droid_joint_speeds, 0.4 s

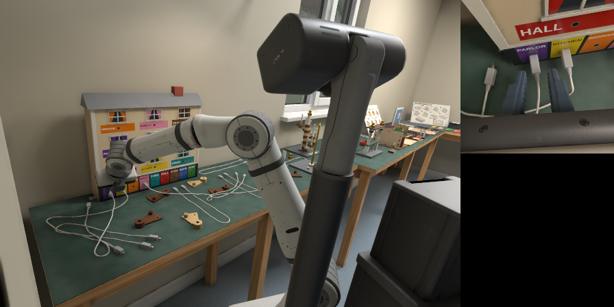R joints -55 25 90 -39 38 62, 512 505 822, 61 22 -76, 33 -94 0, 24. Torso joints 194. Base. Camera -331 391 1246, 89 -32 -32, -31 -95 9

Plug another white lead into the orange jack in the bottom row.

[-0.15, -0.05, -0.16, 0.03, 0.67, 0.52, 0.78, 0.000, 0.000, 0.000, 0.000]
